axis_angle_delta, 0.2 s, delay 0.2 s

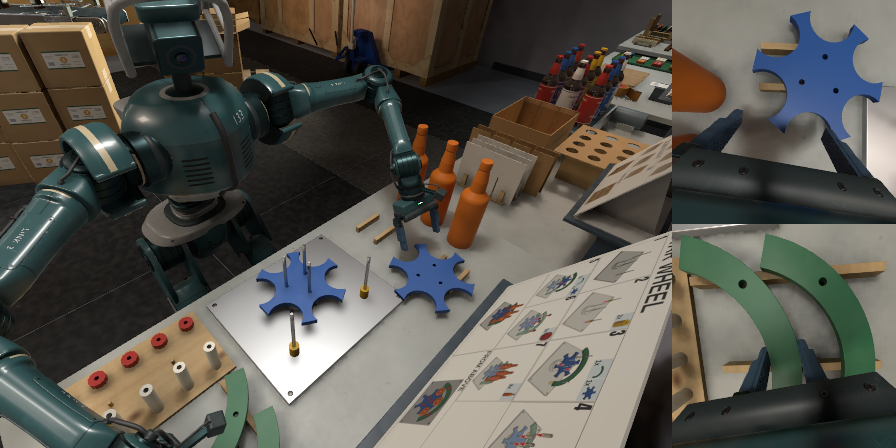R 511 -368 32, -1 27 -96, 100 8 1, 37. L 490 341 63, 41 -4 -91, -26 -96 -7, 110. Base. Camera 765 -373 724, -48 59 -65, 76 65 3

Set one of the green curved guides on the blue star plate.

right position: 0.0 0.5 6.3; rotation: -0.43 0.71 -0.56 0.1; gripper: 2.8
left position: 0.0 0.0 0.0
